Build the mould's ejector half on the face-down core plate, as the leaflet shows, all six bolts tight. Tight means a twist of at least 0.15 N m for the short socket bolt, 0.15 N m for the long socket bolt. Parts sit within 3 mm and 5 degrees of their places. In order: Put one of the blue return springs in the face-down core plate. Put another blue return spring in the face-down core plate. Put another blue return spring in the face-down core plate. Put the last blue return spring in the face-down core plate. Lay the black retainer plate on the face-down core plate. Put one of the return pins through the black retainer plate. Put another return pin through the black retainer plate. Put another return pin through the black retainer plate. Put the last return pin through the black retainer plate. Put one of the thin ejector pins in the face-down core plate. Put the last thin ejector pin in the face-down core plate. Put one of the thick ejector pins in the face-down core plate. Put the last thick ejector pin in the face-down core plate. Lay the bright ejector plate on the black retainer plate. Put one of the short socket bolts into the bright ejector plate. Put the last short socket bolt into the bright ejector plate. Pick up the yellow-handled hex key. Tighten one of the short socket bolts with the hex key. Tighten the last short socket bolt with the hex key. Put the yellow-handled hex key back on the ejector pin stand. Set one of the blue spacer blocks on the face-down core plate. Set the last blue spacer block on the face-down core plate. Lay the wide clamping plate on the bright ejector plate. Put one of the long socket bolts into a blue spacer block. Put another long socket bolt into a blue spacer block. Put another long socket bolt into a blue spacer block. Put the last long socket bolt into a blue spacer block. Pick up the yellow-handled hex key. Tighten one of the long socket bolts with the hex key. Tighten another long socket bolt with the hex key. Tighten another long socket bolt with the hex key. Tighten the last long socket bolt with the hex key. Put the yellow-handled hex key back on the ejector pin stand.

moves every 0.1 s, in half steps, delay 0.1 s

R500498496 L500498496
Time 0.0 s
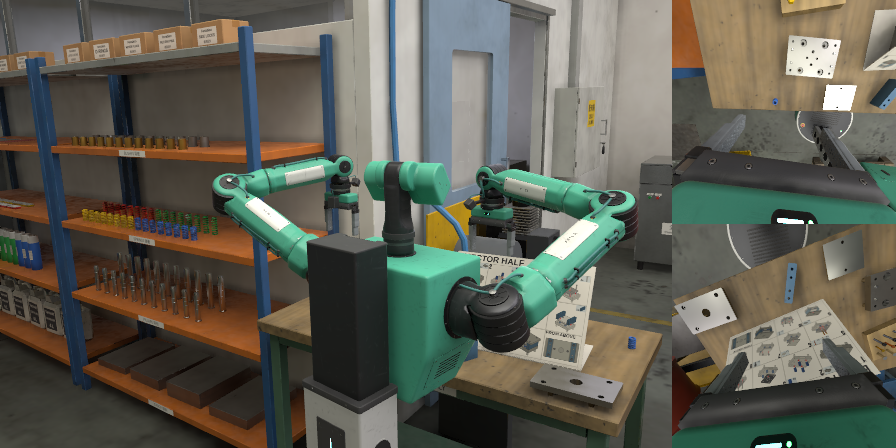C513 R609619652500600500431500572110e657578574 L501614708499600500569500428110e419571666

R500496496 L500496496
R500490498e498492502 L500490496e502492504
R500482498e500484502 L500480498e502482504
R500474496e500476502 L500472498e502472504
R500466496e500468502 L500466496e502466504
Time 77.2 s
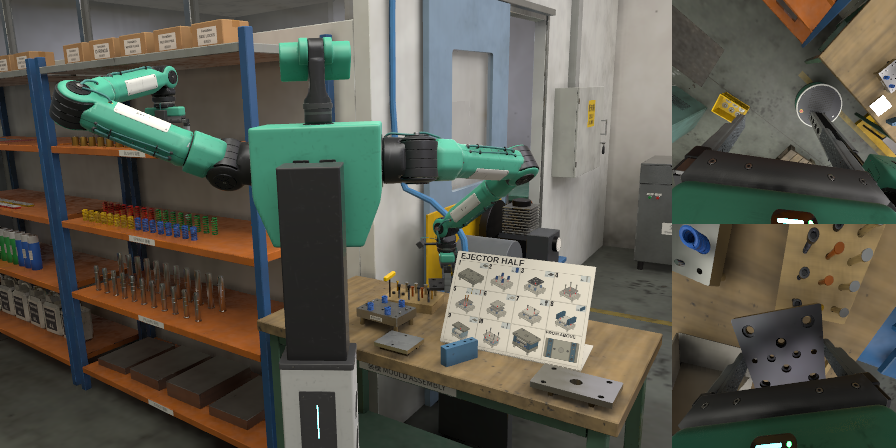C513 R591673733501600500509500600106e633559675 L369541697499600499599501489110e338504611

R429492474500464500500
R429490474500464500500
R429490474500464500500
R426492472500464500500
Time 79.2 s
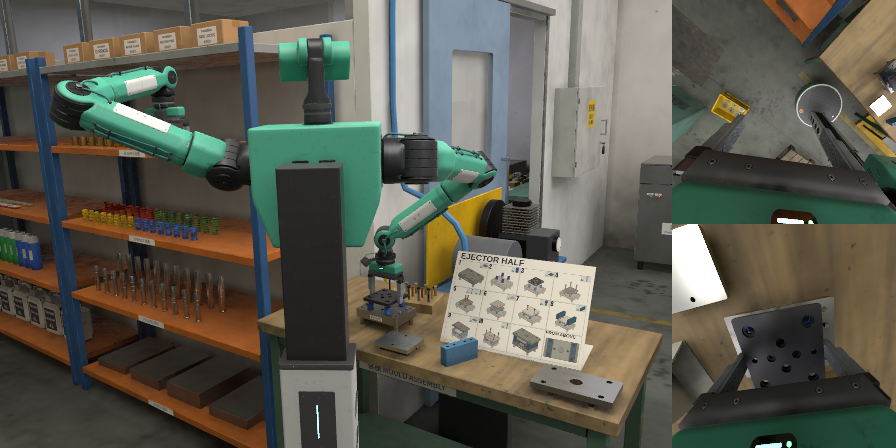C513 R538677716500600500425500566106e609565698 L369541697499600499599500489110e338504611

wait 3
R502494498
R502498498500498500500
R502502498
R502502498e500514496
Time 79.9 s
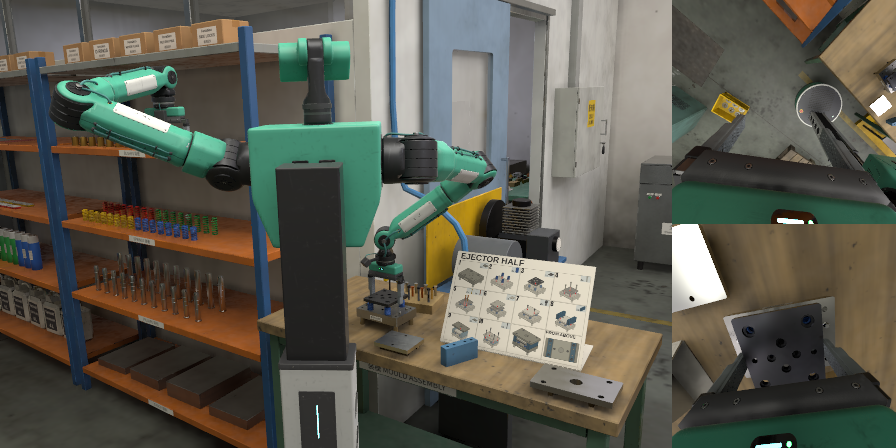C513 R538677716500600500424500565106e609565698 L369541697499600499599500489110e338504611

R502502498e505518491
R502502498e503520492
R500498498e503518492
Re502508496
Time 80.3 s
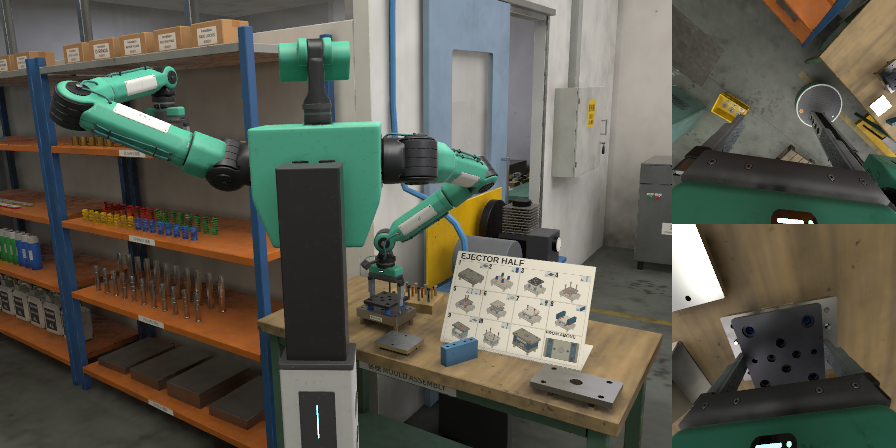C513 R538679716500600500424501565106e610568697 L369541697499600499599500489110e338504611

hold
R502494498
hold
R502500498500500500510
hold
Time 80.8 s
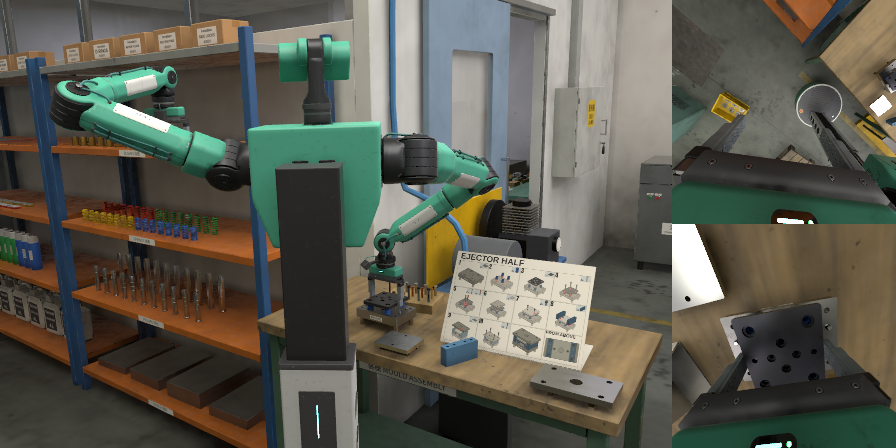C513 R538679716500600500424500565106e610569696 L369541697499600499599500489110e338504611

hold
hold
hold
hold
R502490498
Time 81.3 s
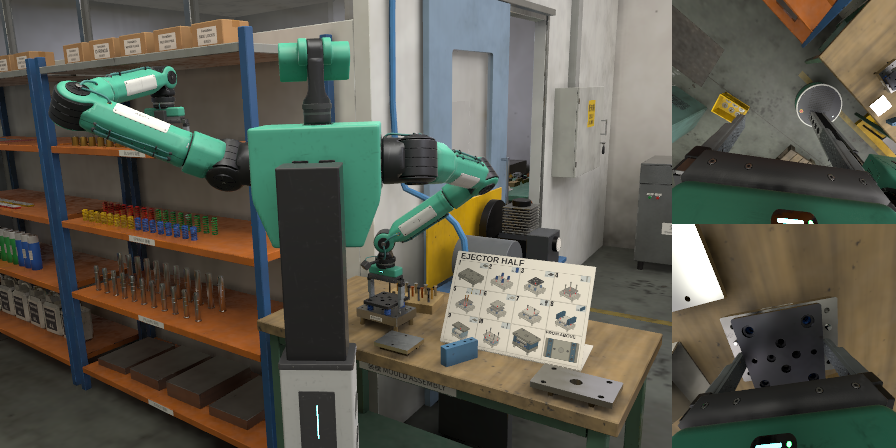C513 R538679716500600500424501565110e610570696 L369541697499600499599500489110e338504611

R502482498
R502474498
R502466498
R505450507
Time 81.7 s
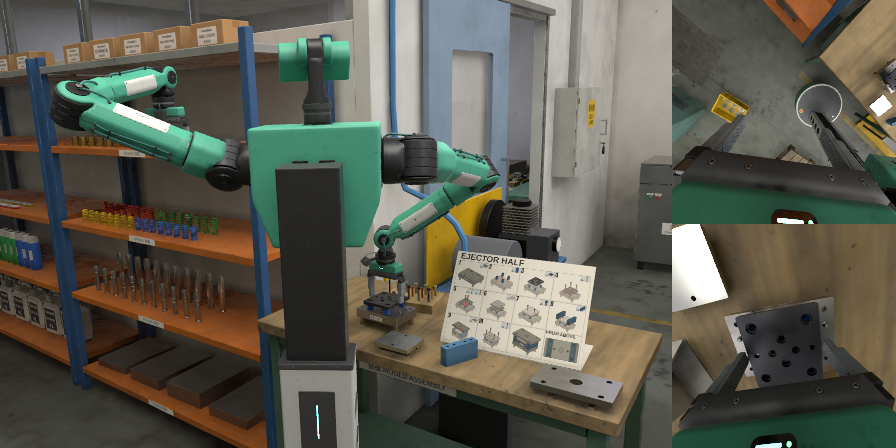C513 R538675716500600500424500565110e611568696 L369541697500600499599500489110e338504611

R510438521500502500460
R524452550500504500460
R533476575500504500460e502472504
R539492592500506500460
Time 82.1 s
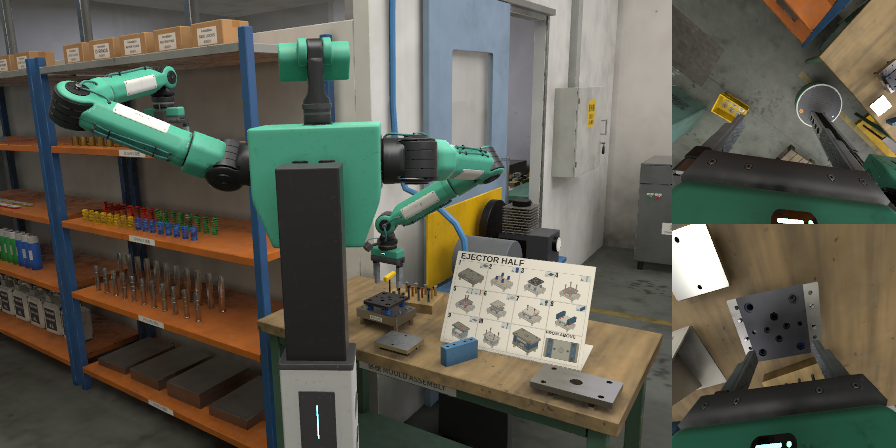C513 R542665726500600500425500567062e614560696 L369541697499600499599500489110e338504611

R542496600502508500461
R544498600502508500500
R544496600500506500500
R542496598500506500500
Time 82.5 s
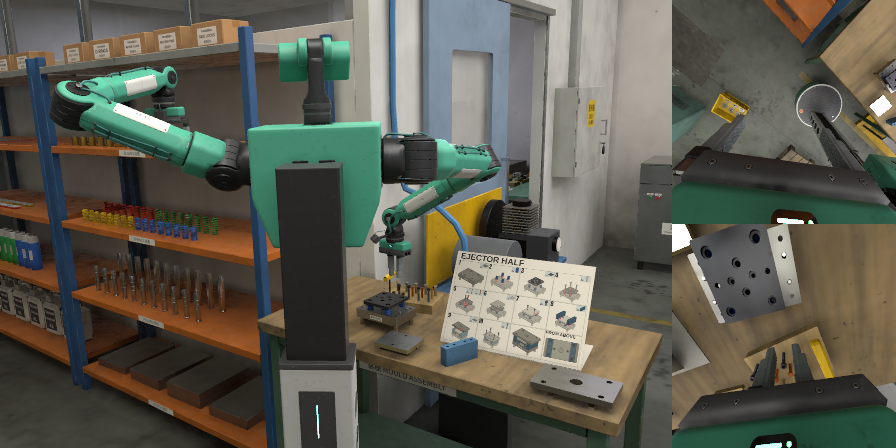C513 R550665746500600500429501570023e612559697 L369541697499600499599500489110e338504611

R539496594502506500500
R538496582502506500500
R532500569502506500500
R527514557
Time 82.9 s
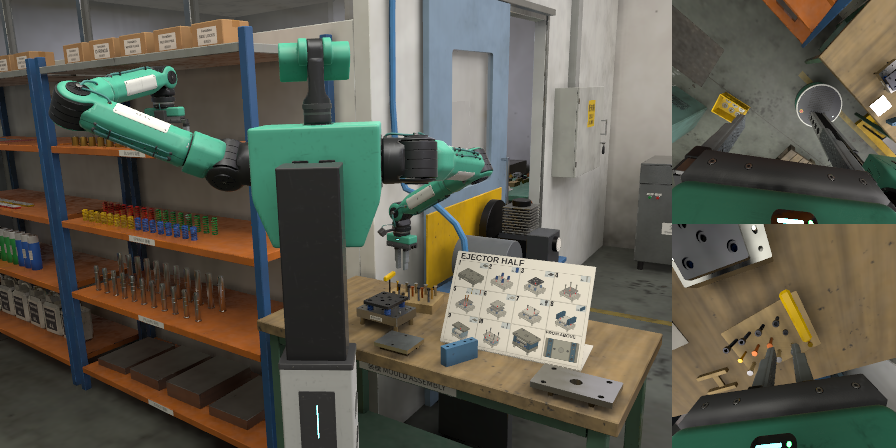C513 R559664767500600500433501574023e606563701 L369541697499600499599500489110e338504611

R519530544502502500500
R513542527502502500500e465530514
R505548511
R502538502
